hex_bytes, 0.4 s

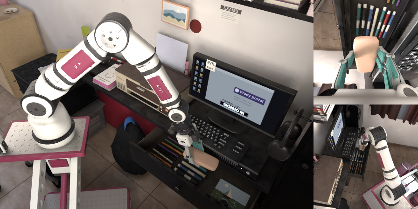R 164 840 629, 34 94 -8, 50 -11 86, 58. Camera 1675, 0 67 74, 100 -1 0

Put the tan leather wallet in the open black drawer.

74275EC648057D47B1992
